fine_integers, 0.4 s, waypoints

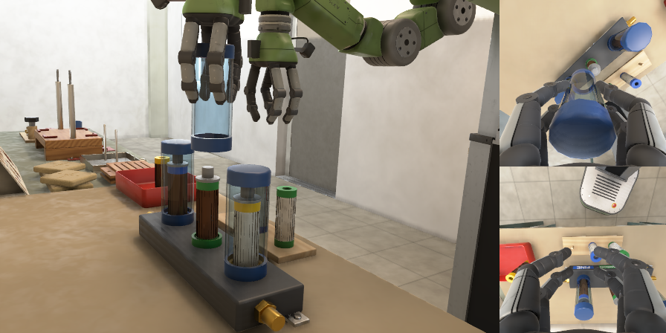R 399 -107 222, -1 0 -100, -34 94 0, 33, tips 18 -24 146, 18 24 146, -18 24 146, -18 -24 147. L 538 100 271, 0 0 -100, -41 -91 0, 35, tips 19 25 145, 18 -26 145, -18 -26 145, -18 26 145. Base. Camera 617 707 300, -21 -95 -21, -98 21 3
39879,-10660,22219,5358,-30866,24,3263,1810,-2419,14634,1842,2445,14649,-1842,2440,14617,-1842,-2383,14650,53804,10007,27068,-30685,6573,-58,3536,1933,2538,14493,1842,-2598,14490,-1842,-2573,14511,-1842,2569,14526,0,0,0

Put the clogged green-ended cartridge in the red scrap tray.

49346,878,22166,5372,-30912,1,3275,1809,-2411,14634,1842,2432,14643,-1842,2460,14609,-1842,-2370,14653,53954,24845,27188,-30683,6571,25,2056,1802,-1391,12332,2042,2702,10991,-1642,2727,10911,-1642,-2732,10826,6,7,0
